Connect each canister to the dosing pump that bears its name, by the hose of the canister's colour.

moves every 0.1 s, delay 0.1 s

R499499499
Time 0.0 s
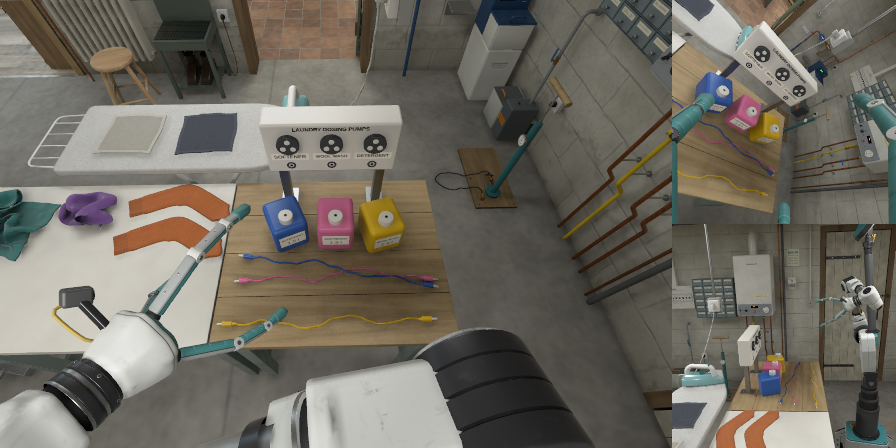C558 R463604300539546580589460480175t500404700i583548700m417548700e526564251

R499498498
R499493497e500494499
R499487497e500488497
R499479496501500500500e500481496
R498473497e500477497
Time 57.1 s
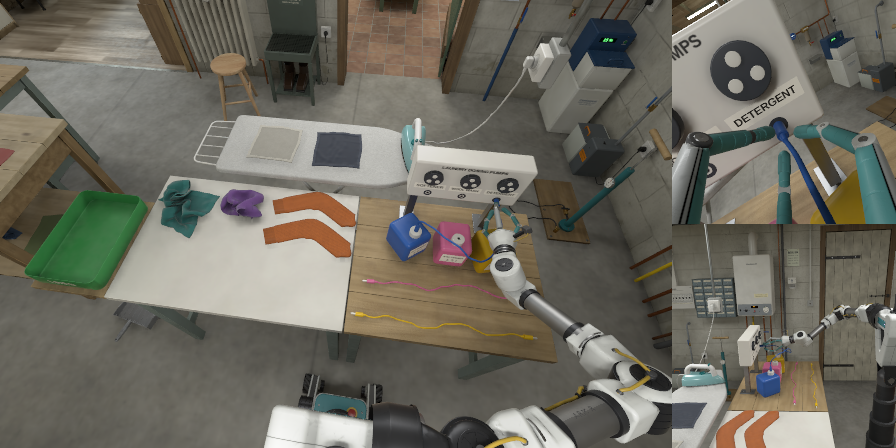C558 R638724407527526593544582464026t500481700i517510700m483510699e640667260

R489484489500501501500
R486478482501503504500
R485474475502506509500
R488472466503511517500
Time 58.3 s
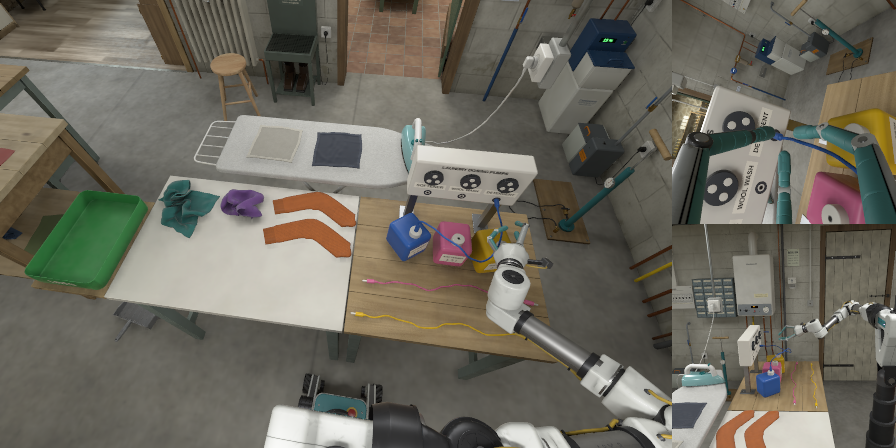C557 R636707373549542577462589475026t500481700i516510700m483510699e644659240

R511501443502536529500
R513508443500539526500
R514513444497540523500
R516517445495539519500
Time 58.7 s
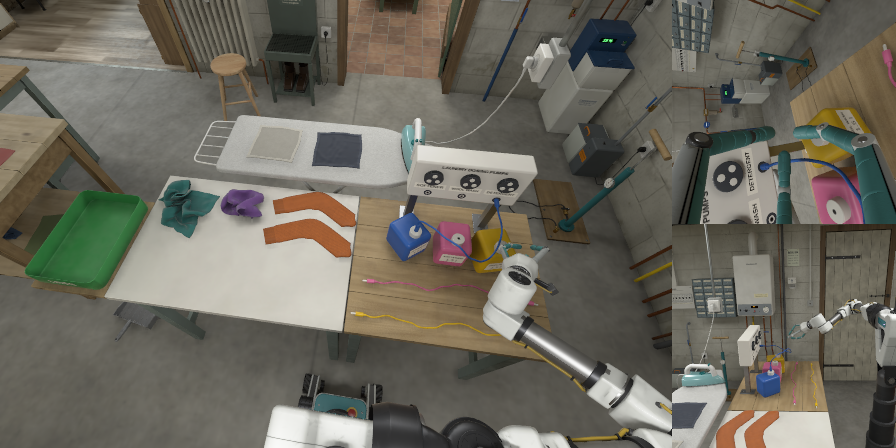C557 R641710354560558555432573499026t500481700i516510700m483510699e644658237

R517521447493537515500
R517526449491532510500
R517532453490527507500
R515539460488519504500
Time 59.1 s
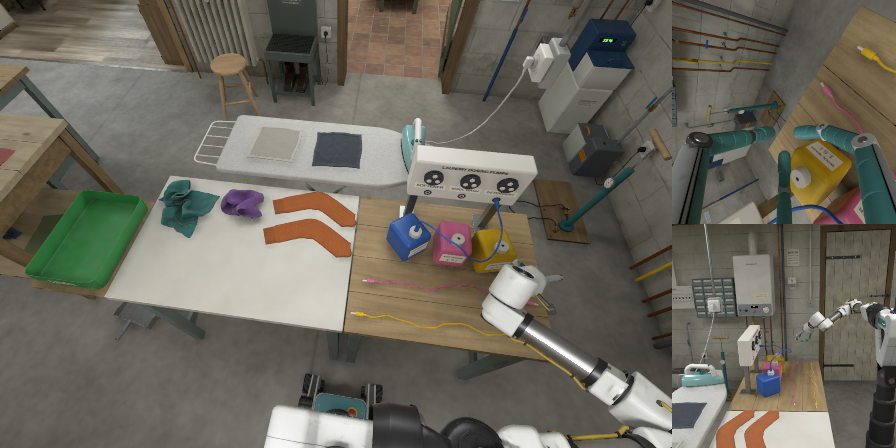C557 R647719336566570527425564520026t500481700i516510700m483510699e644658238

R514546467486513501500e500504506
R511553476485508499500e499507515
R510558485484505498500
R507562495484503497500
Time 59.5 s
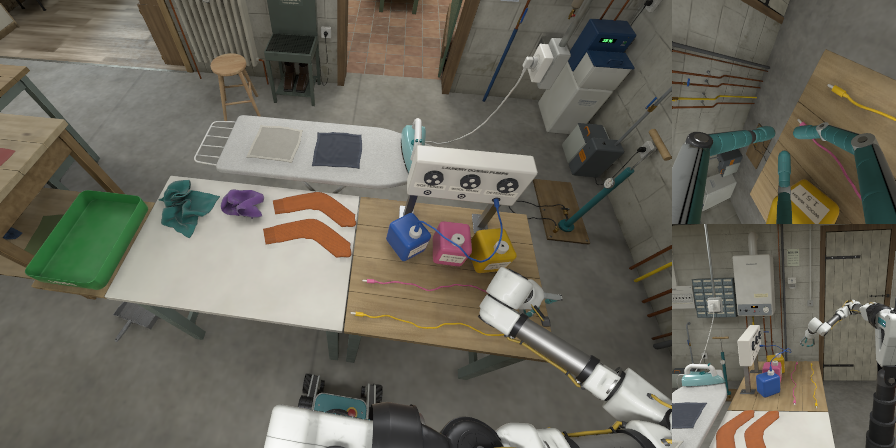C557 R652735326568573508427566519026t500481700i516510700m483510699e644660243

R506563502485502496500
R505561512487502495500
R505557521489502494500
R505549532492502492500e480529557
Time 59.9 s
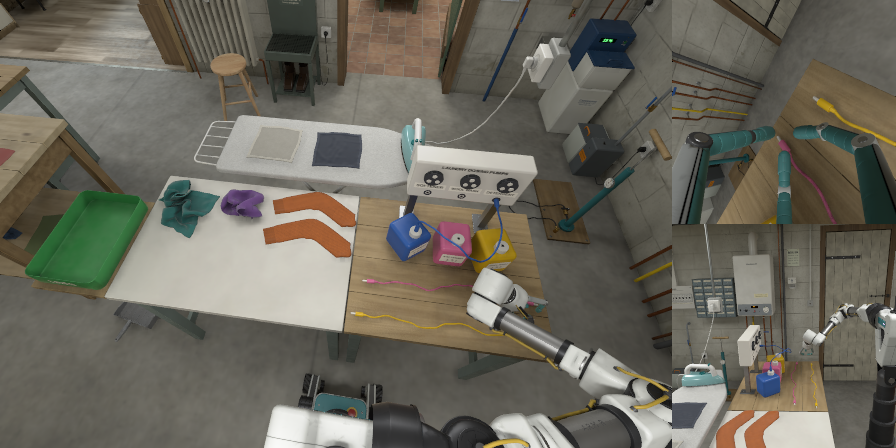C557 R654755328572570495431572510026t500481700i516510700m483510699e641668257

R506541541494502491500e475528560
R505530545497502491500
R504521544499502491500
R503512535501502493500
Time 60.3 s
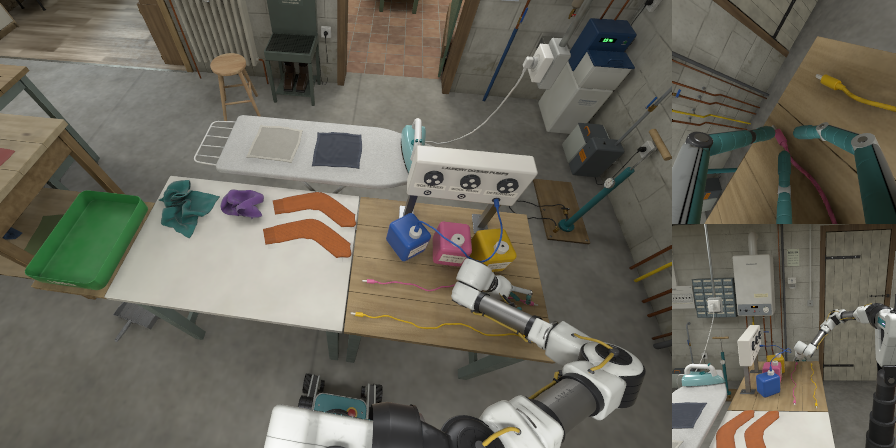C558 R657766340578562489438578507026t500481700i516510700m483510699e633677275

R502507525501501495500
R501503514501501497500
hold
R499499502
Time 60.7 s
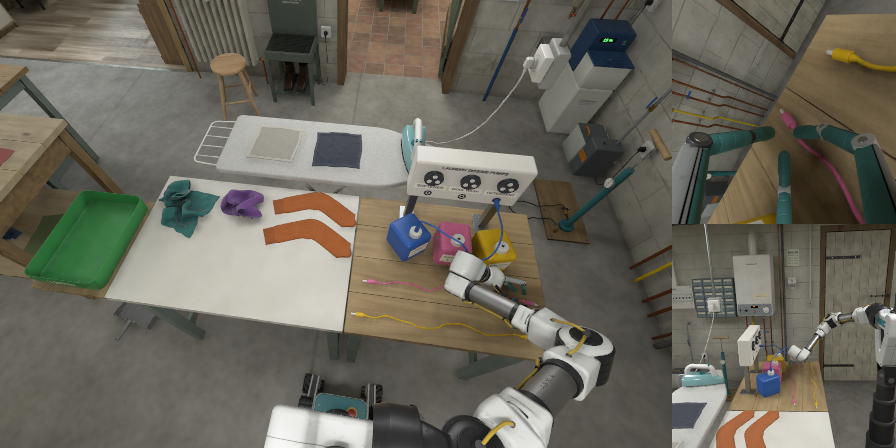C558 R658768347580559488442581509026t500481700i516510700m483510699e629680281

hold
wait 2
R503501498500499500500
R507505497500498500500
R514512494500497500500
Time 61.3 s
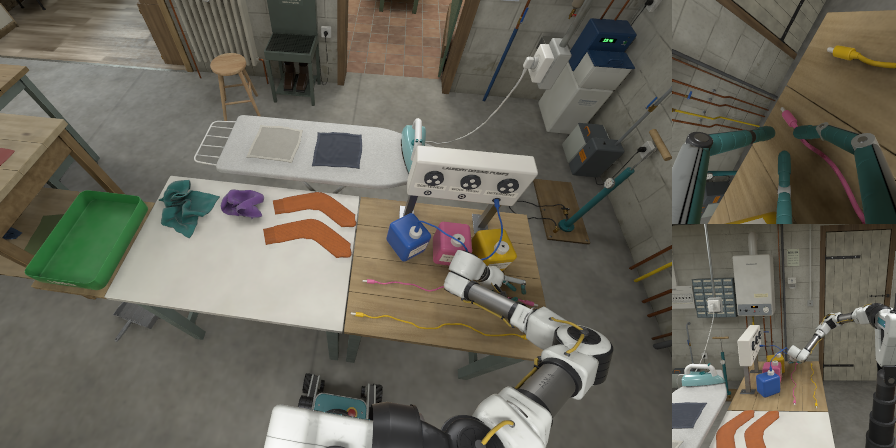C558 R659768347580559488442581509026t500481700i516510700m483510699e629680281

R519517493500496500500
R520520493500496500500
R518520494
R513520494500498500500
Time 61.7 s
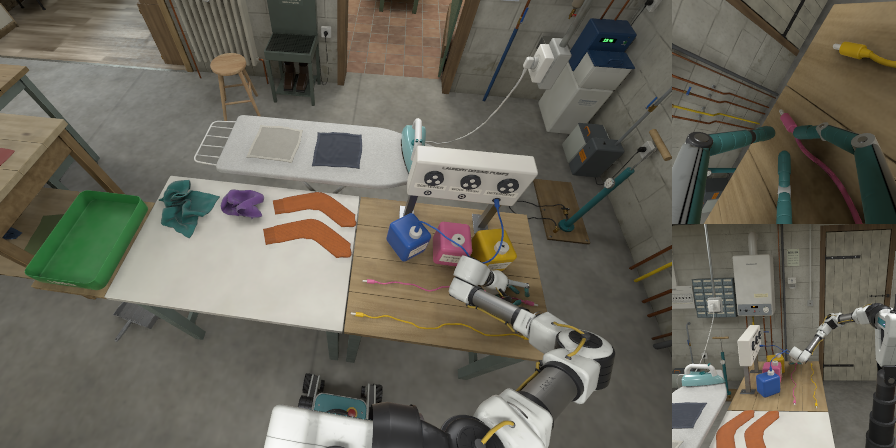C558 R664774346581559491442581506026t500481700i516510700m483510699e630682278

R510518496
R507515497
R505512498
R502507498
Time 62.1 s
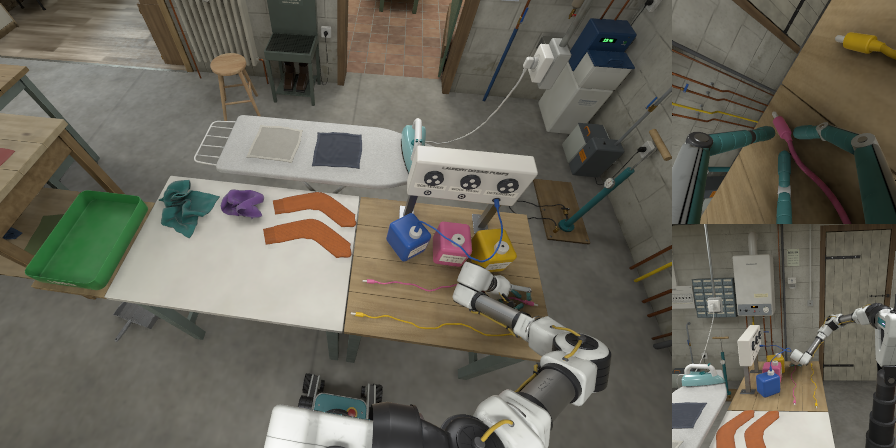C558 R668780345581558492442581506024t500481700i516508699m484508699e629684278

hold
Rt500504500i498502501m502502501
Rt500506500i496501501m504502501
Rt500506500m504502501
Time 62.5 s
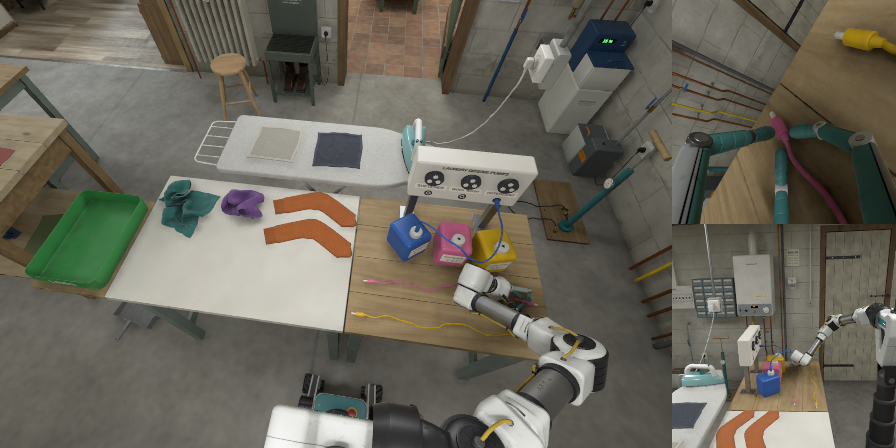C557 R669781345581558492442581506019t500484700i515504699m485505699e629684279

Rt500506500i495501501m505502501
Rt500501500i495501501m505502501
Ri495501500m505501500
Ri499503500m505500500
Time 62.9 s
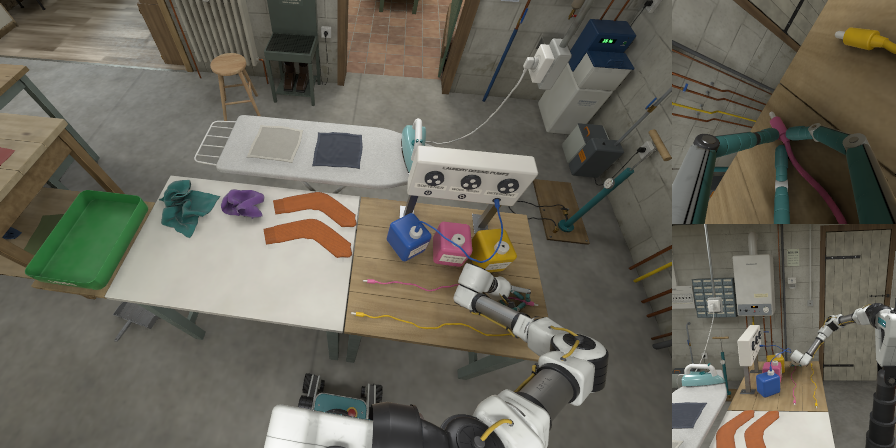C558 R669781345581558492442581506011t500486701i511503700m490503699e629685279

Rt500501499m505500500
hold
Rt500505498i495501499m503501499
Rt500509497i491499497m507499497
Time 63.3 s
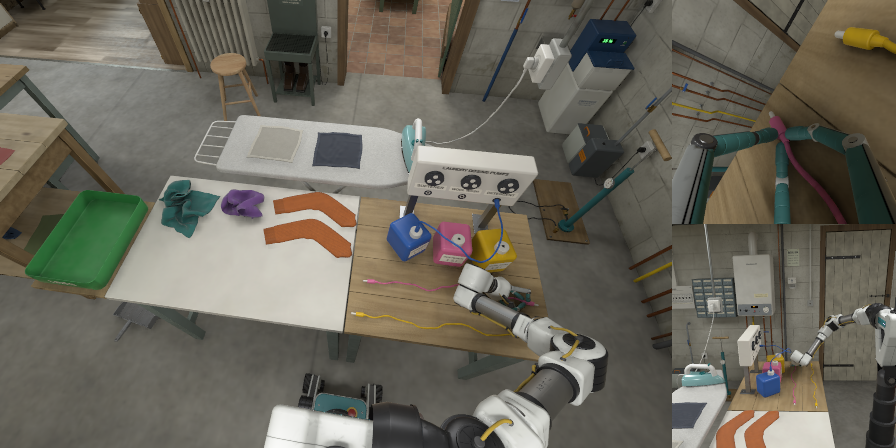C558 R669781345581558492442581506010t500485700i511502699m492502700e629685279

Rt500508498i491499498
hold
R498497499
R497493499
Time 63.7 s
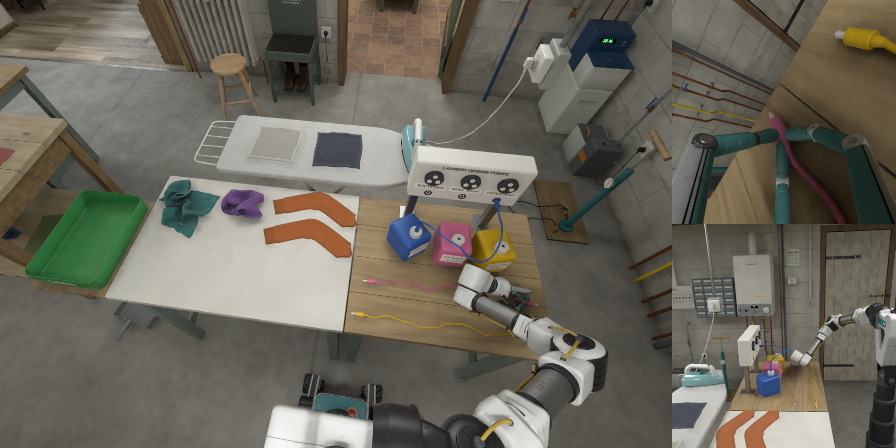C558 R669781345581558492442581506008t500487700i510502699m492502699e629685279

R496486500e504491499
R494478501
R493471501
R493470500t500503499
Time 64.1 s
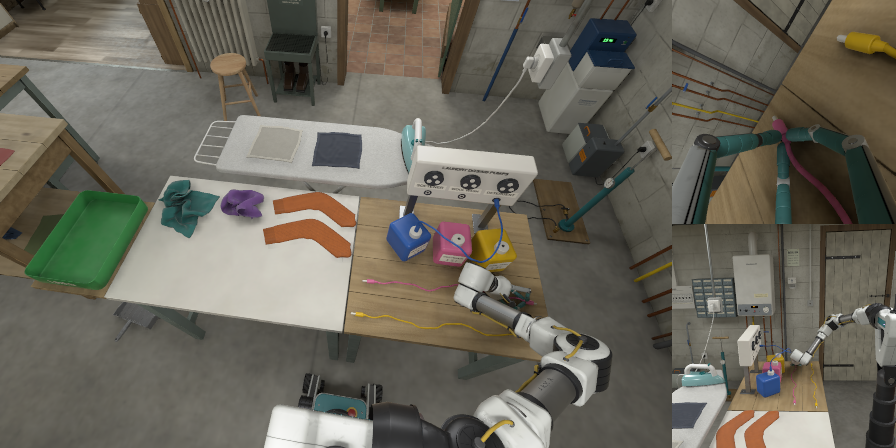C558 R668777345581559492442581505005t500492698i510503700m492503699e630681278

R494474500
R495481500
R497488500
hold
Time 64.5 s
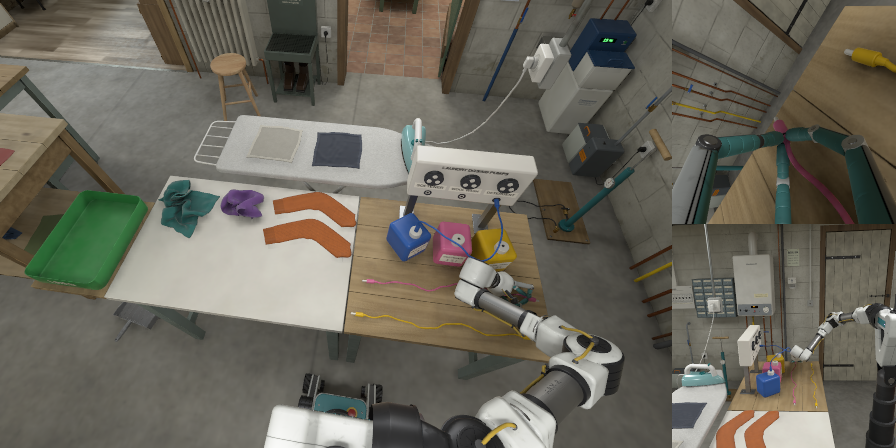C558 R666770345581559492442581506005t500493698i510503700m492503699e632678276

hold
hold
hold
R498497494500499500500
R497495488500498500500
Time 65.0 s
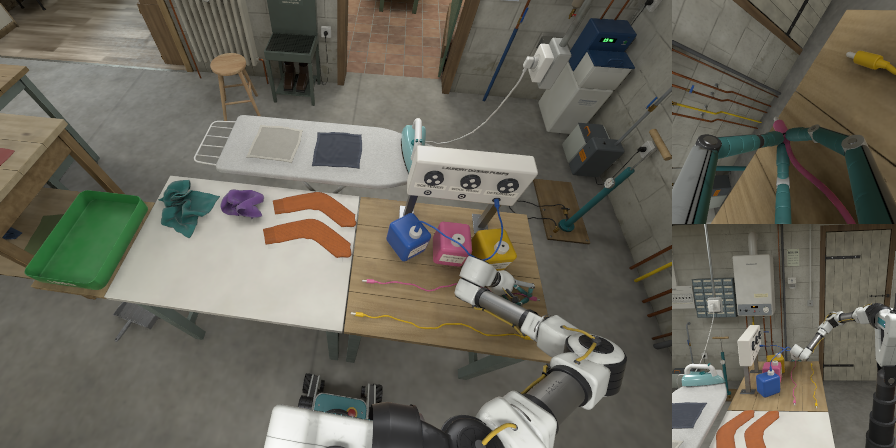C558 R666769345581559492442581505005t500493698i510503700m492503699e632678276

R495492475500496500500
R494488465501495500500
R491480456502494501500
R489470454504495504500
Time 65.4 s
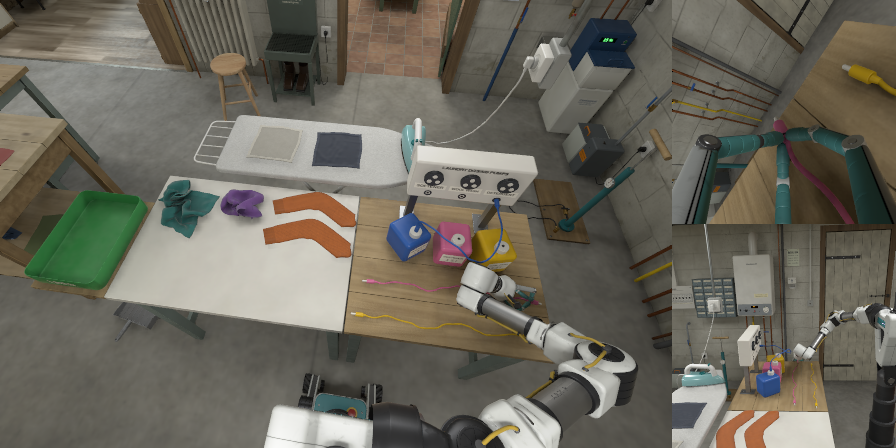C558 R665767338581559496441581503005t500493698i510503700m492503699e636675267

R487456461507497508500
R485444470510499513500
R484432482514502519500
R483424490517505523500
